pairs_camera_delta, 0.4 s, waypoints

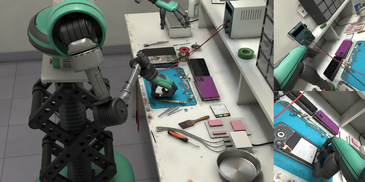R 115 25 1899, 2 81 59, 99 -10 11, 21, tips 17 21 106, 17 71 107, 6 44 74, -10 40 66, -22 39 59. L 166 -291 1981, 28 86 43, -83 -1 56, 96, tips 15 12 123, 21 -106 124, 4 -106 125, -13 -107 122, -28 -104 102. Base. Camera 1888, -1 -81 -58

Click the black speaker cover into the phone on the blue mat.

R: position x=-1 y=+9 z=+5 rotation rx=-0.4 ry=-0.2 rz=+0.3 grip=+2 thumb thumb_x=+1 thumb_y=+0 thumb_z=+1 index index_x=-1 index_y=+2 index_z=+2 middle middle_x=+0 middle_y=+0 middle_z=-1 ring ring_x=+0 ring_y=+0 ring_z=+0 little little_x=+0 little_y=+0 little_z=+0 | L: position x=+1 y=+0 z=+0 index index_x=+0 index_y=+0 index_z=+0 middle middle_x=+0 middle_y=+0 middle_z=+0 | base forward=+0 left=+0 turn_left=+0.0
